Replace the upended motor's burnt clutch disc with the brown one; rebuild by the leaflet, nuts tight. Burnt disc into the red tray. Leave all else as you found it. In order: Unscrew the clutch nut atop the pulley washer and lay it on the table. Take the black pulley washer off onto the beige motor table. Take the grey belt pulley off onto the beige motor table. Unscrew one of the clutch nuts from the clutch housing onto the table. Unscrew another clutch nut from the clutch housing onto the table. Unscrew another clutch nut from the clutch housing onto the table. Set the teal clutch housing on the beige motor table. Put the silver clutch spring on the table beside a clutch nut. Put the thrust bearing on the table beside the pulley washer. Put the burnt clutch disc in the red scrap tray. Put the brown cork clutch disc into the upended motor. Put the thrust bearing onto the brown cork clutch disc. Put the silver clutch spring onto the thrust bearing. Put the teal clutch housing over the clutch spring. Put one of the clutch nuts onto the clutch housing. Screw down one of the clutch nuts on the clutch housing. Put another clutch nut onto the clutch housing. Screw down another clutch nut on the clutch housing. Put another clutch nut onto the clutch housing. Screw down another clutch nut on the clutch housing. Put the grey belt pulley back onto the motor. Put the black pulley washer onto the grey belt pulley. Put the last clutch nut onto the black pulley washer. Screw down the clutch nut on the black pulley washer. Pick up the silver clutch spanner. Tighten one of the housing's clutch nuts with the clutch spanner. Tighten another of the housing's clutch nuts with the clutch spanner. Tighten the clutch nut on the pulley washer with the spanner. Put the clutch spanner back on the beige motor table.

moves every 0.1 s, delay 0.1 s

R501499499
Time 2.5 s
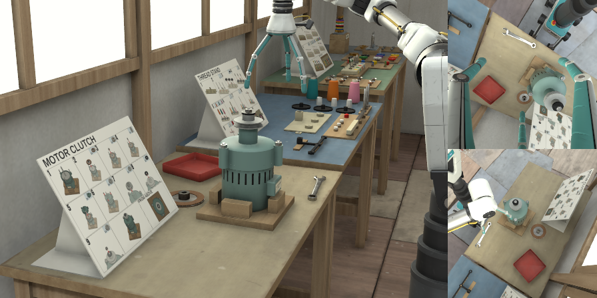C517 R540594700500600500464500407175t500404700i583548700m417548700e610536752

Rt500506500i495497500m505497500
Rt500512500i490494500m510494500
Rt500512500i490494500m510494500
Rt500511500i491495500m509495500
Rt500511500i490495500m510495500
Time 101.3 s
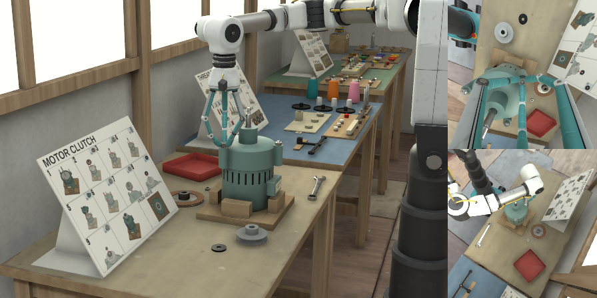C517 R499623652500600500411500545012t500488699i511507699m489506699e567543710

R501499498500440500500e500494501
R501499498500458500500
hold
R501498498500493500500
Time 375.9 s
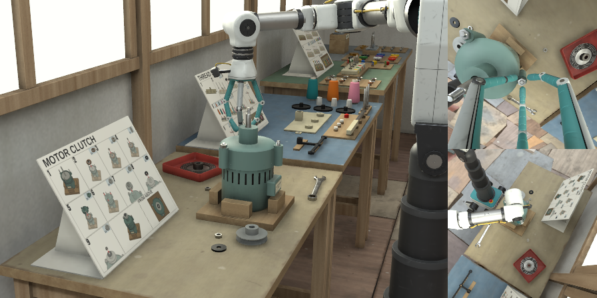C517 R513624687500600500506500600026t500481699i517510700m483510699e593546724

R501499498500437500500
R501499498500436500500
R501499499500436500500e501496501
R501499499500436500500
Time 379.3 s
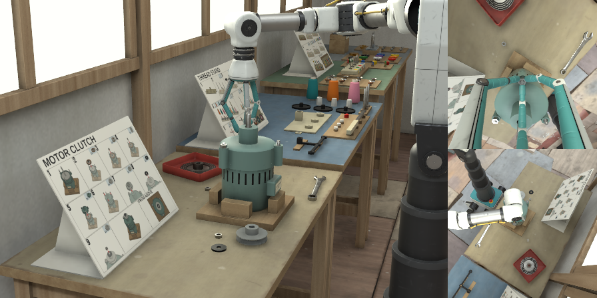C517 R513624687500600499594500467013t500487699i511506699m489506699e594548724

R501499499500563500500i490493496m511494496
R501499499500564500500t500509497i489492495m512493495
R501498499500564500500t500510497i487492495m514492495
R501498499500564500500
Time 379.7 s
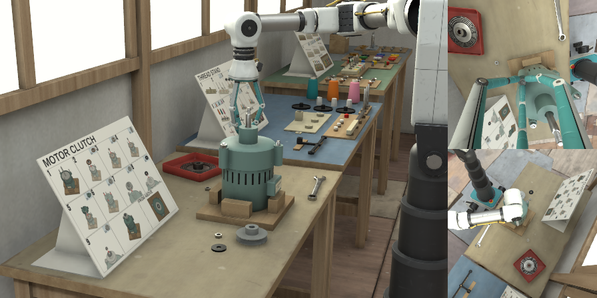C517 R513624687499600500535500406013t500487699i511506699m489507699e594549724

R501498499500564500500e501502500
R501498499500564499500t500508497i488492495m513493495
R501498499500560499500t500509497i487491494m514492494
R501498499500542500500
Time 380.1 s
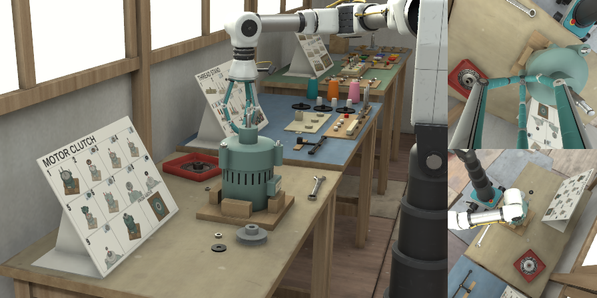C517 R513624687500600500458500409013t500488699i511506700m489507699e594550724

Rm514491494
Ri486492494m513491494
hold
hold
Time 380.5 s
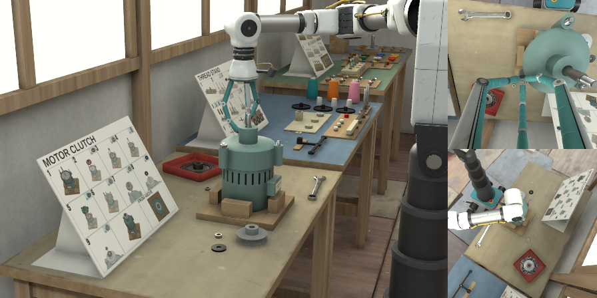C517 R513624687500600500428500430013t500488699i511506700m489507699e594550724

R501498498500498500500t500507498i489494496m510493496
R501498498500494500500t500502499i496498499m503498499
R501498498500485500500t500499500i501500500m500501500
R501498499501474500500t500499500i502500500m499501500
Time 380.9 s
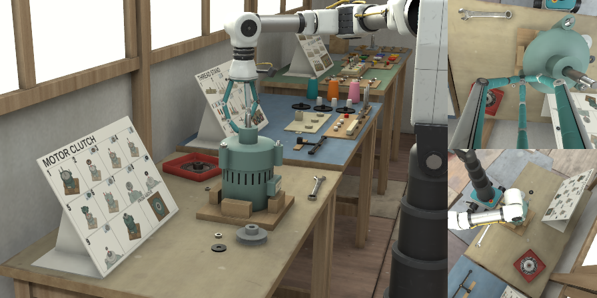C517 R513624687500600500430500428013t500487699i511507700m489507699e594550724

R501499499501460500500t500498500i502500500m499501500e500495501
R501499499500448500500t500498500i502501500m498501500
R501499499500440500500t500496500i504503500m496502500
R501499498500437500500t500496501
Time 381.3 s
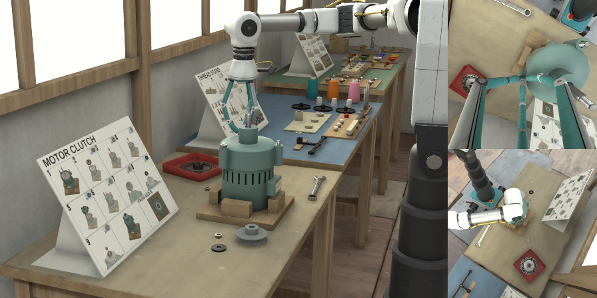C517 R513624687500600500467500406018t500485699i514508700m487508700e594549724

R501499498500436500500
R501499498500436500500
R501499499500437500500t500499500
R501499499500437500500
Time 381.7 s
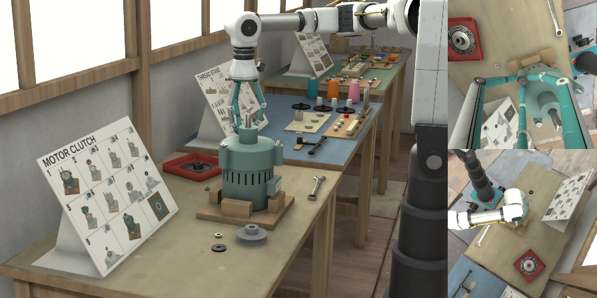C517 R513624687500600500543500410026t500481700i517510700m483510700e594549724

R500499499500437500500e501495501
R500499499500436501500
R500499499500436501500
R501500499500436500500
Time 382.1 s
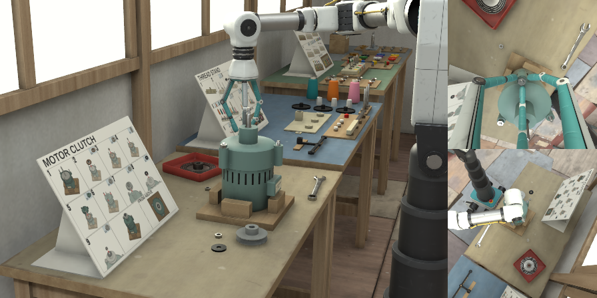C517 R513624687500600499590499456027t500480700i517510700m483510700e594547724

R501499498500437500500
R501499498500437500500
R501498498500437501500
R501498499500436501500
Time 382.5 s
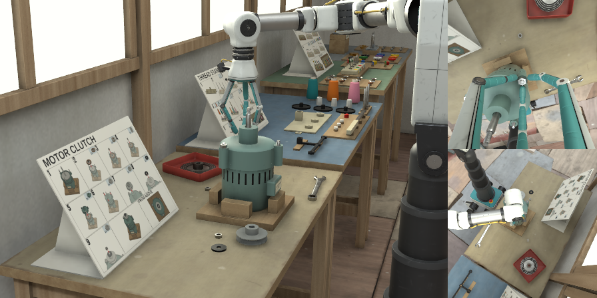C517 R513624687501600499591500542027t500480700i517510700m483510700e594547724

R500499499500436500500e501496501
R500499499500436500500
R500499498500436500500
R501499498500437500500
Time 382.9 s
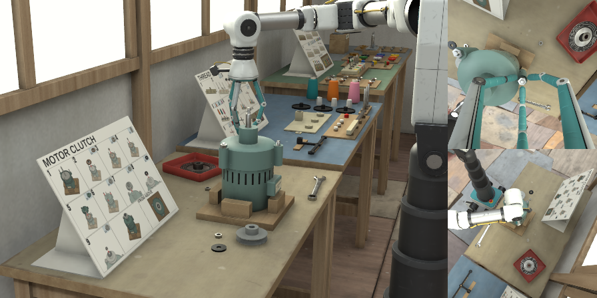C517 R513624687500600500535500594027t500480700i517510700m483510700e593546724

R501499499500437500500
R501499499500437500500
R501499499500436500500
R501499499500436500500e501496501
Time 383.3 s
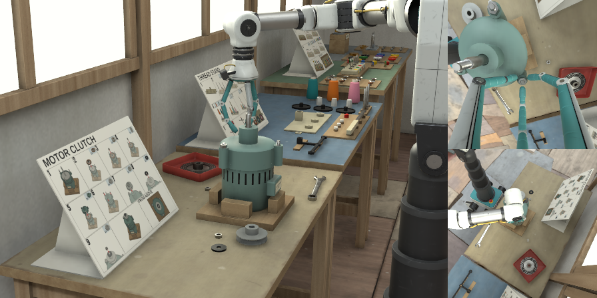C517 R513624687501600500459500591027t500480700i517510700m483510700e593546724

R501499499500436500500
R501499499500440500500
R501499498500458500500
hold
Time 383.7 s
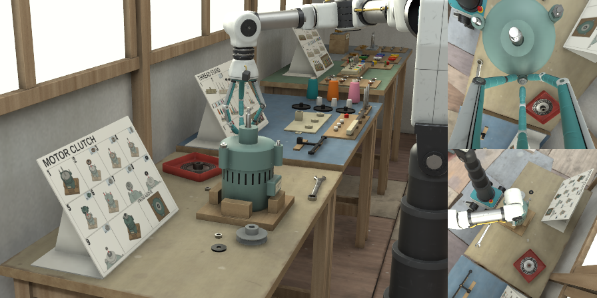C517 R513624687500600500407500536027t500480700i517510700m483510700e593544724

hold
R500499499
hold
Rt500503500i497498500m503498500
R501499499500502500500t500506500i495497500m505497500
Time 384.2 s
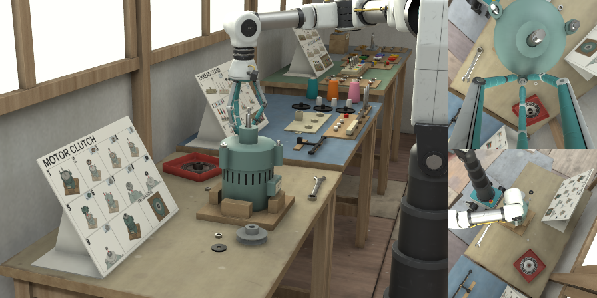C517 R513624687500600500402500519027t500480700i517510700m483510700e593544724

R501499498500506500500
R501499499500515500500t500506500i495497500m505497500
R500499499500525500500t500506500i499499500m505497500
R500499499500540500500t500502500m501499500
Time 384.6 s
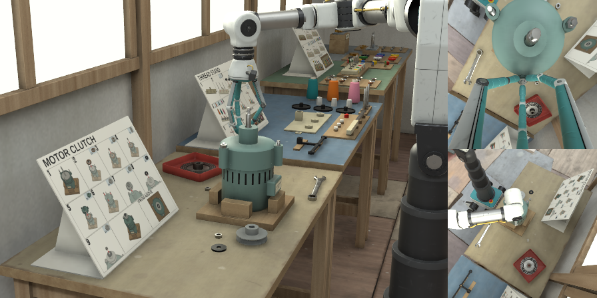C517 R513624687500600500403500526016t500487700i513507700m488508700e593544724

R500499498500552500500t500504498i492497497m506496497
R500500498501560500500t500508496i486494495m510493495
R500499499501563500500i487495495e502500501
R501499499501564500500t500509497i488495496m510493496
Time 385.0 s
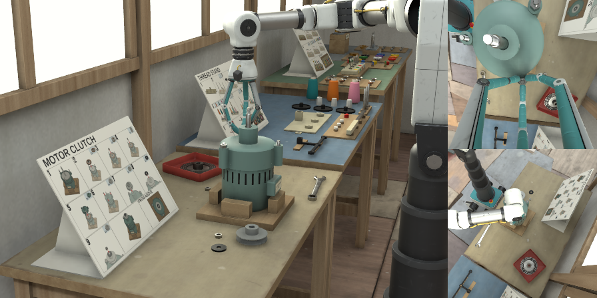C517 R513624687501600500433501574014t500487700i512506700m489507700e593545724

R501498499500564501500t500510497i487494495m512493495
R501499499500564501500t500511497i486493495m513492495
R501499499500563500500t500512496i485493494m514492494
R501498499500563500500
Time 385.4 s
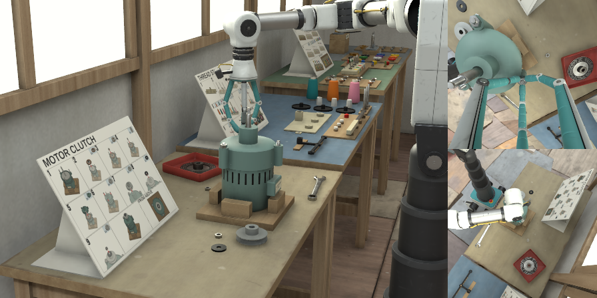C517 R513624687500600500505500600013t500488699i512506699m489506700e594546724

R500498499500563500500t500511496e501500500
R501498500500564500500
R501498500500564500500
R501499499500564500500
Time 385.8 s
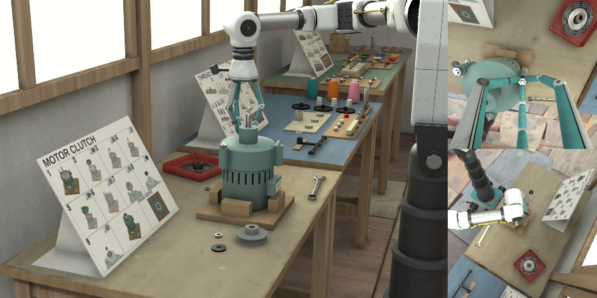C517 R513624687500600499573500568013t500488699i511506699m489506700e594546724

R501498499501564500500
R501498499501563500500
R501498499500563500500
R501498499500563500500i487492495m515492494e502500501
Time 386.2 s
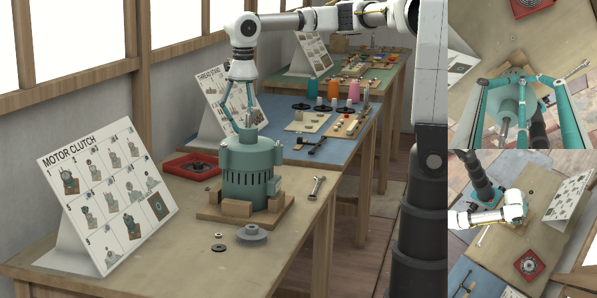C517 R513624687500600500600500506012t500488699i511506699m489506700e594548724

R501498499500564500500t500510497i489493496m512493495
R501498499500564500500t500508498i490494497m511494496
R501498499500564500500t500510497i488494496m512493495
R501498499500563500500t500511496i486493495m514492494
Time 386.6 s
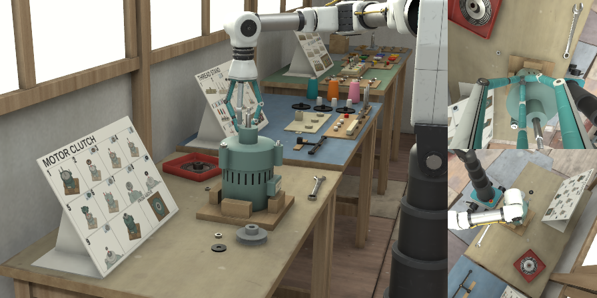C517 R513624687500600500568500427013t500488699i512506700m489507700e594548724

R501499499500563500500t500508497i490495496m510493496
R501499499500564500500i489494496m511493495
R501498498500564500500e500500500
R500498498500564500500m511492495
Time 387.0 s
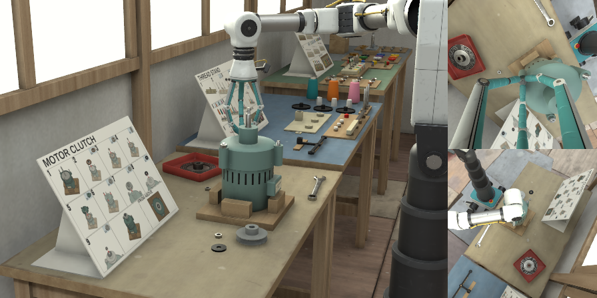C517 R513624687499600500497500400013t500488699i512506700m489507700e594549724

R500498498500560500500t500508497i488495496
R500498499500542500500t500509497
hold
Ri487495495m512492495
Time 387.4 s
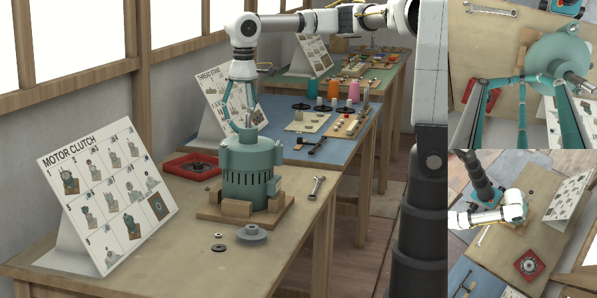C517 R513624687500600500433500426013t500488699i512506700m489507699e594550724

Rt500510497
Ri486495495
Rt500508497i489496496m509494496
R500498499500498500500t500502499i496499499m503498499
R500498499500495500500t500499500i501500500m499500500
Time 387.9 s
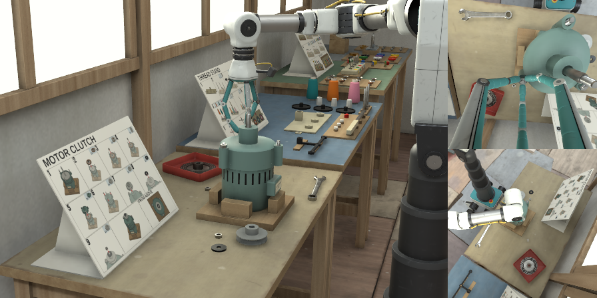C517 R513624687500600500429500429013t500488699i512506700m489507699e594550724

R501498498500486500500t500499500i501500500m499501500
R501499498500475500500t500498500i501501500m498501500
R501499498500459500500t500498500i501501500m498501500
R501499499500447500500t500495500i504503500m495503500
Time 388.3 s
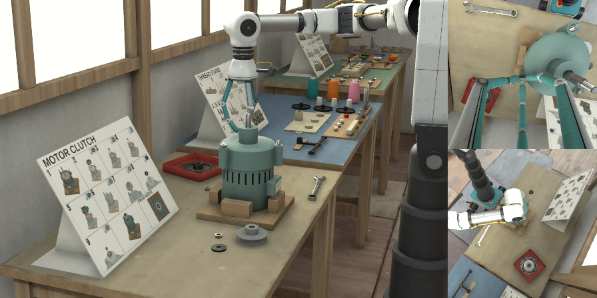C517 R513624687500600500441500420017t500486699i514507700m488507700e594550724

R501499499500440500500
R501500499500437500500e503495502
R501500499500437501500t500499500m499500500
R501499499500436501500
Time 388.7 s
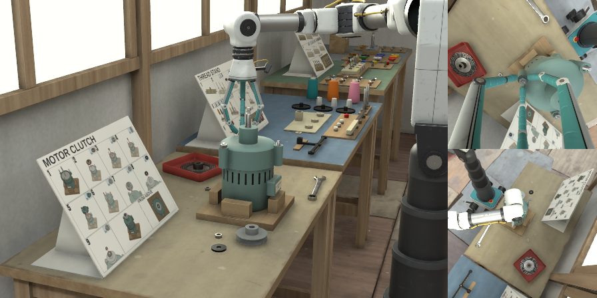C517 R513624687500600499495499400026t500481699i517510700m483510700e594549724

R501499499501436500500
R500499498501436500500
R500499498500437500500
R501499498500437500500
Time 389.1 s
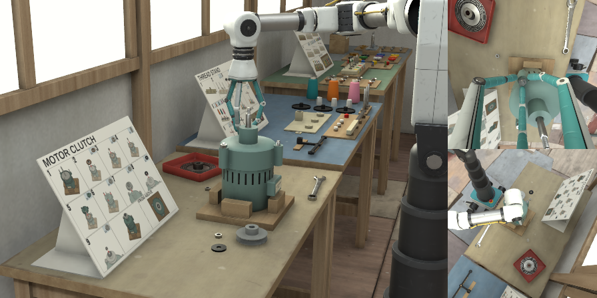C517 R513624687500600500574500433027t500480699i518510700m483510700e594548724

R501499499500437500500
R501499499500436501500e502497501
R500499499500436500500
R501499499500436500500
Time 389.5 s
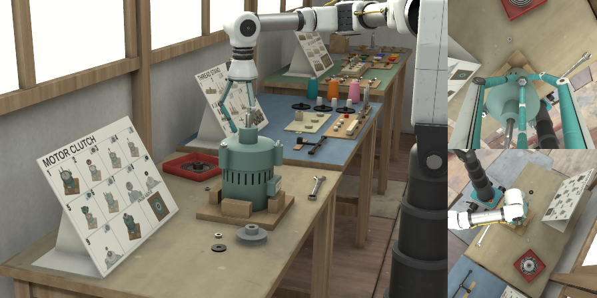C517 R513624687500600500600500505027t500480699i518510700m483510700e593547724

R501498499500437500500
R501498499500437500500
R501499499500437500500
R500499498500436500500e501496501
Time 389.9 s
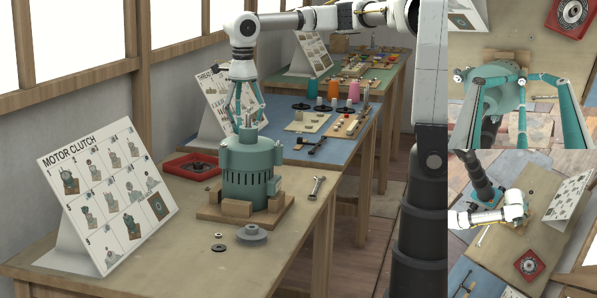C517 R513624687501600500568500574027t500480699i518510700m483510700e593547724

R500499498500436500500
R500499498500436500500
R501499498500437500500
R501499499500437500500
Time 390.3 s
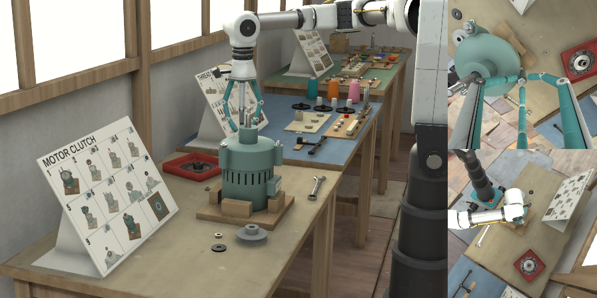C517 R513624687500600500496500600027t500480699i518510700m483510700e593545724

R501499499500436500500
R501499499500436500500
R501499499500436500500e501496501
R501499499500440500500
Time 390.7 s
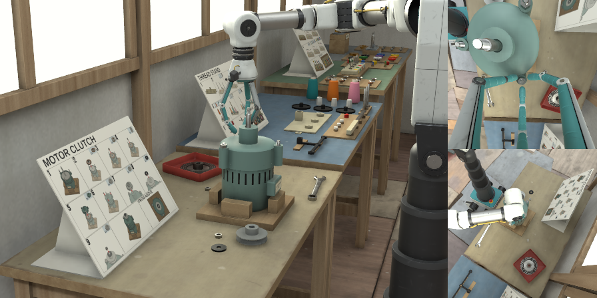C517 R513624687500600500434500575027t500480699i518510700m483510700e593545724

R501499498500458500500
hold
hold
R500499499
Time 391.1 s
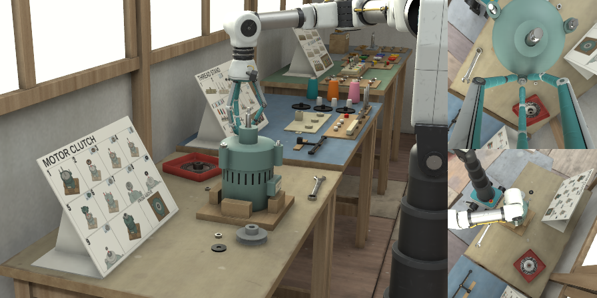C517 R513624687500600500402500520027t500480699i518510700m483510700e593544724

hold
Rt500503500i496498500m503499500
R501499499500502500500t500505500i495497500m505497500
R501499499500506500500t500505500i495497500
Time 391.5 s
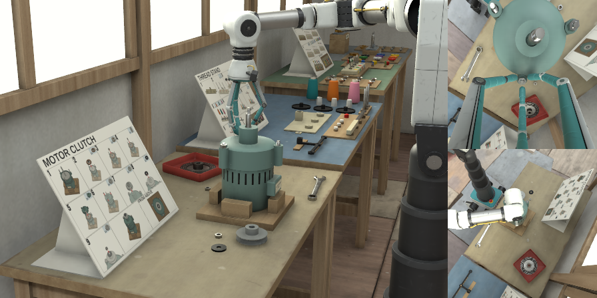C517 R513624687500600500402500518026t500481699i517509700m483510700e593544724

R501499499500515500500t500505500i495497500m505497500
R501499499500526500500t500505500i494497500m505497500
R500499499500541500500t500500499i499500499m505497500
R500499499500554500500t500504498i494497497m504497498
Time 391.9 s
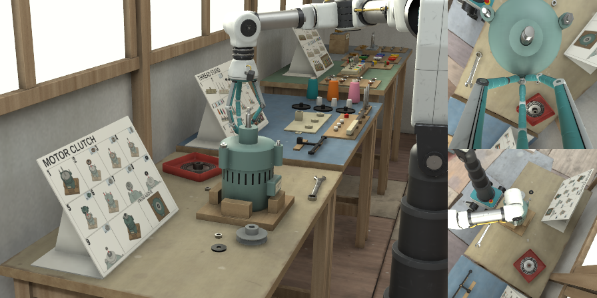C517 R513624687500600500406500534015t500486700i513506701m489507700e593544724

R500499498500562500500t500508497i488494495m508495496
R501499498500566500500t500512497i485493495m511493495
R501499498500567500500t500512496i485493494m513493494e501500500
R501498499500567500500t500512496i486492494m514492494
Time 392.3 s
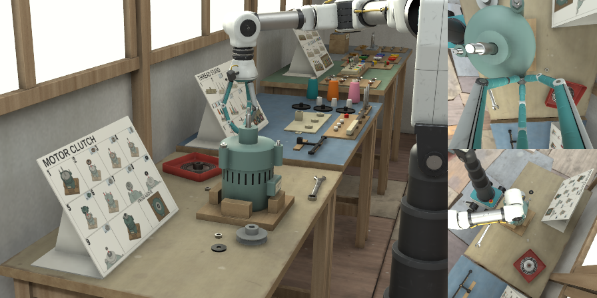C517 R513624687500600500450500587013t500487699i511506700m489506700e593546724

R500498499500566500500
R500498499501566500500
R500498499501566500500
R500498499500567500500
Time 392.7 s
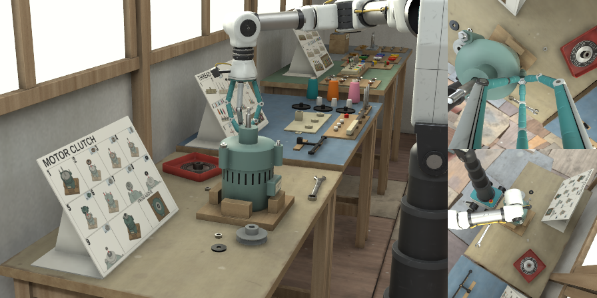C517 R513624687500600500529500596012t500487699i511506699m489506699e593546724

R500498499500567500500
R500498499500567500500e502500501
R500498499501566500500
R500498499501566500500
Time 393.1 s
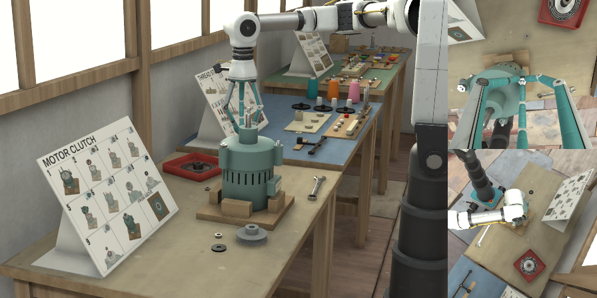C517 R513624687501600499590500544012t500487699i511506699m489506699e593547724

R501498499500566500500
R500498499500567500500
R501498499500567500500
R501498499501567500500t500509497i488492495m513491494
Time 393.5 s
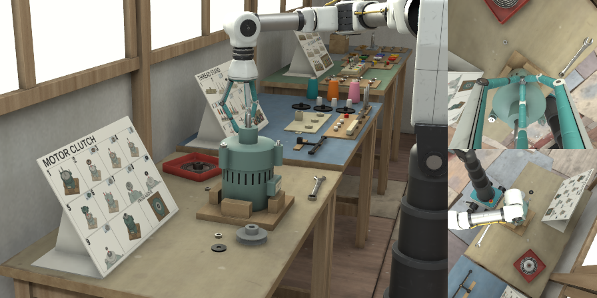C517 R513624687500600499594500465012t500488699i511506699m489507700e594548724

R501498499501566500500t500510497i486491495m514490494e501501500
R501498499501566500500
R501498499500567500500
R501498499500563500500i485492494
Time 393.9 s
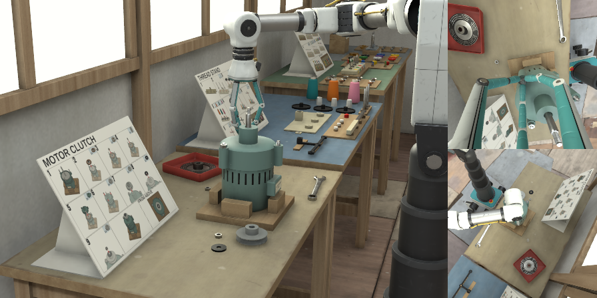C517 R513624687500600500548500412013t500488699i511506700m489507700e594548724

R501499499500544500500i483495494m512487494
R501499499500522500500
Ri481498494m509484494
hold
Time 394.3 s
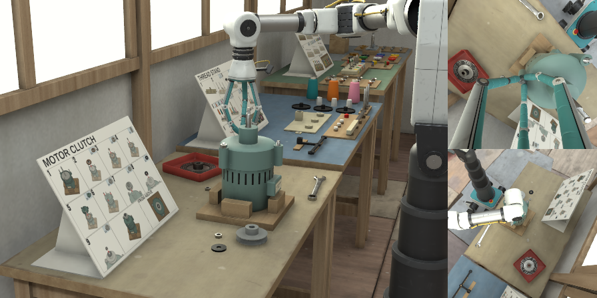C517 R513624687500600500483500401014t500487699i514503700m492510699e594550724

Rt500511496i481500494m509482493
Rt500508497i487498496m508489495
Rt500503499i495500499m503495499
Rt500499500i501500500m500500501
Rt500499500i502500500m499500500
Rt500498500i502501500m499500499
Rt500498500i502501500m498500499
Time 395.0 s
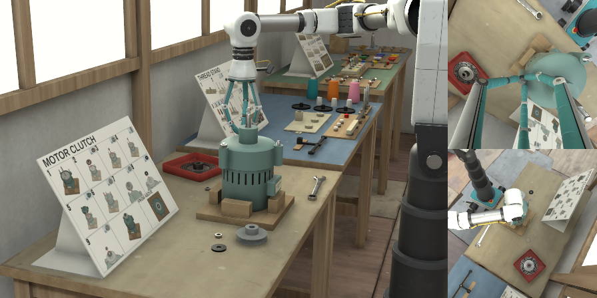C517 R513624687500600500480500402018t500485699i515503700m491511700e594550724

Rt500495500i504504500m494502500
Rt500496500i502505500m494500500
Rm495499500
Ri499503500
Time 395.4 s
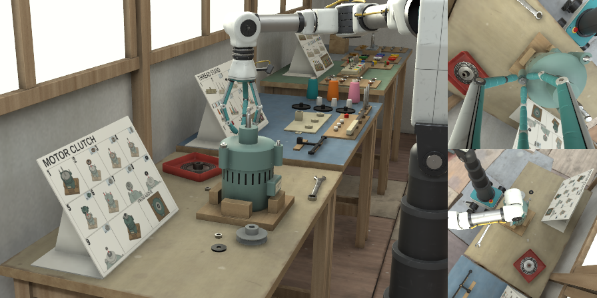C517 R513624687500600500480500402027t500480699i518508700m485512699e594550724

Rm499499500
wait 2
R501489499i499500500m500499500
R501479499
R501467498500499500500
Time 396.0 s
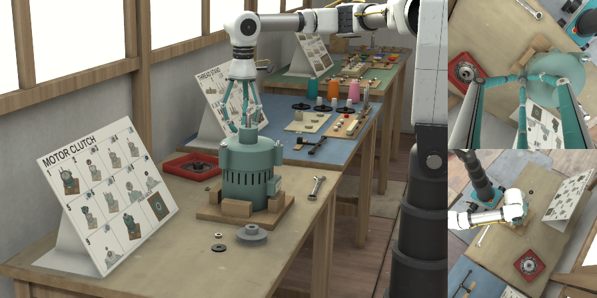C517 R513622687500600500480500402027t500480699i517510700m483510699e594549724

R501461496500496500500e499484502
R499462494500491500500
R499467492500485500500
R498472490500481500500
